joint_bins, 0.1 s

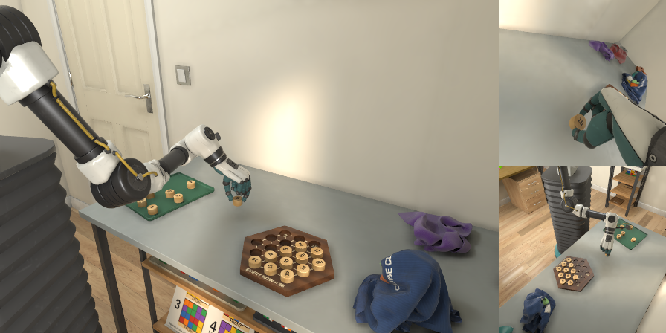R joints 9 23 79 -14 -86 85, 407 -500 851, 0 0 -100, 4 -100 0, 17, tips 15 23 124, 15 65 125, 6 45 63, -10 43 56, -22 42 51. Torso joints 446. Base. Camera -492 -715 1359, 90 18 -40, 19 -98 -1

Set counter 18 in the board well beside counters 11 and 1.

120 142 127 141 135 131 3 128 128 128 128 128 128 128 128 128 128 128 128 128 128 128 128 128 128 128
